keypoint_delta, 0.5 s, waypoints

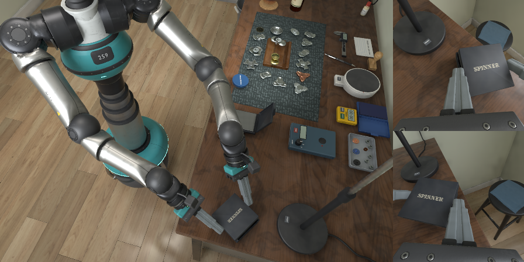R 65 815 185, 72 56 -42, -61 21 -77, 0. L 157 805 264, 28 78 -56, -83 -10 -55, 0. Camera 866, 0 84 54, 100 0 0

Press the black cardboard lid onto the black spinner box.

R521504504503499506498501498 L511508494492498496492500495
